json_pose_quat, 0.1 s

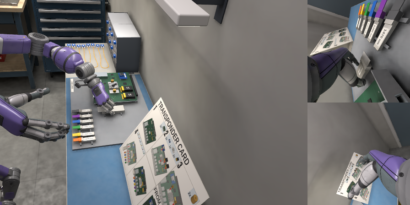R 421 -356 414, 86 43 -27, 35 -89 -30, 96, tips 15 -12 123, 21 106 124, 4 106 125, -13 107 122. L 625 81 30, 64 0 -77, 0 100 0, 33, tips 15 -14 124, 15 -79 125, 6 -44 74, -10 -40 66. Base. Camera 487 -845 815, 28 74 -61, 96 -27 11
{"right": {"position": [0.421, -0.356, 0.414], "rotation": [0.231, -0.794, -0.055, -0.560], "gripper": 0.096, "thumb": [0.015, -0.012, 0.123], "index": [0.021, 0.106, 0.124], "middle": [0.004, 0.106, 0.125], "ring": [-0.013, 0.107, 0.122]}, "left": {"position": [0.625, 0.081, 0.030], "rotation": [0.341, -0.002, 0.940, -0.001], "gripper": 0.033, "thumb": [0.015, -0.014, 0.124], "index": [0.015, -0.079, 0.125], "middle": [0.006, -0.044, 0.074], "ring": [-0.010, -0.040, 0.066]}, "base": [0.000, 0.000, 0.000]}

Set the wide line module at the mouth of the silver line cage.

{"left": {"position": [0.625, 0.081, 0.026], "index": [0.015, -0.080, 0.125], "middle": [0.006, -0.043, 0.074], "ring": [-0.010, -0.040, 0.065]}}
